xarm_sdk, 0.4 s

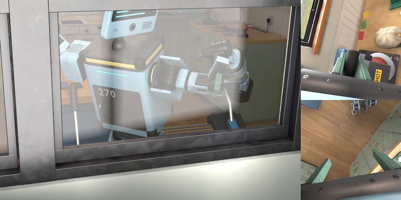R 370 -252 1306, 0 0 -100, 0 100 0, 110. L 406 602 1289, 79 21 -57, -44 -45 -78, 28. Camera 2074 1182 1831, -85 -43 -32, -46 89 2
right.set_servo_cartesian([369.7, -252.4, 1305.6, 180.0, 0.0, 180.0])
right.set_gripper_position(850)
left.set_servo_cartesian([406.0, 601.7, 1289.2, -126.4, -15.3, -64.1])
left.set_gripper_position(214)

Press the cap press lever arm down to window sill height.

right.set_servo_cartesian([370.2, -252.0, 1305.7, 180.0, 0.0, 180.0])
left.set_servo_cartesian([395.0, 590.5, 1267.1, -124.7, -14.8, -64.3])
left.set_gripper_position(169)
